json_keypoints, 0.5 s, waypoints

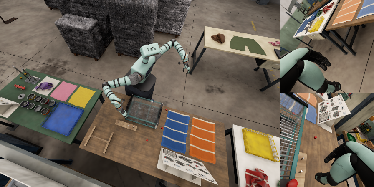R 141 -579 1030, 0 0 -100, 93 -36 0, 18, tips 13 18 104, 13 61 106, 6 36 62. L 472 293 1052, 0 0 -100, -96 28 0, 40, tips 13 -13 105, 18 -66 105, 4 -65 105. Base. Camera 462 -874 2125, -25 47 -85, 86 51 2
{"right": {"points": [140.7, -579.0, 1149.6, 123.4, -571.8, 1029.6, 158.4, -585.5, 1029.6], "thumb": [13.2, 18.4, 104.5], "index": [12.8, 60.6, 105.5], "middle": [5.7, 36.5, 61.9]}, "left": {"points": [472.5, 293.7, 1171.9, 443.7, 301.8, 1051.9, 501.3, 285.1, 1052.0], "thumb": [12.7, -13.0, 104.7], "index": [17.7, -65.8, 105.4], "middle": [3.9, -65.5, 105.1]}, "base": [0.0, 0.0, 0.000]}

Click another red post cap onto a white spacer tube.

{"right": {"points": [330.5, -629.8, 1135.3, 311.9, -624.6, 1015.3, 348.4, -634.5, 1015.2], "thumb": [13.4, 18.2, 104.5], "index": [12.8, 60.9, 105.5], "middle": [5.7, 36.5, 62.1]}, "left": {"points": [473.4, 292.4, 1170.6, 444.1, 300.7, 1050.6, 502.2, 283.9, 1050.5], "thumb": [12.8, -12.5, 104.8], "index": [17.7, -65.9, 105.4], "middle": [3.9, -65.4, 105.2]}, "base": [-0.1, 0.0, 0.000]}
